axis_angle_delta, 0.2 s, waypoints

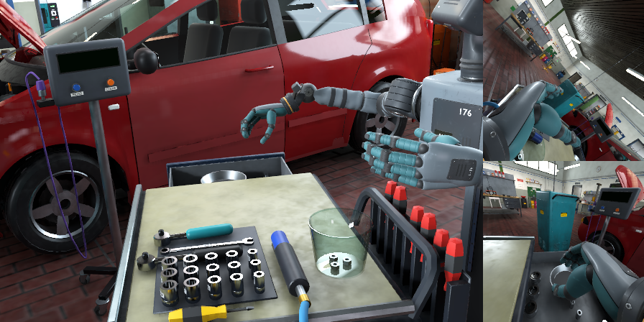R 273 -595 231, 60 14 -79, 56 -78 29, 47, tips 15 14 125, 21 76 125, 4 76 125, -12 76 122, -27 78 109. L 447 120 433, -3 -99 10, -99 2 -10, 96, tips 15 12 123, 21 -106 124, 4 -106 125, -13 -107 122, -28 -104 102. Camera 1063 644 687, -48 -81 -34, -85 53 -6

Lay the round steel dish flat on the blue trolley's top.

right position: 0.7 -1.3 -3.4; rotation: -0.78 0.62 0.05 9.7; gripper: 3.9; thumb: 0.0 0.5 0.0; index: 0.0 -0.3 0.0; middle: 0.0 -0.3 0.0; ring: 0.0 -0.3 0.0; little: 0.0 -0.3 0.0
left position: 0.0 0.0 0.0; rotation: -0.83 -0.53 -0.19 0.1
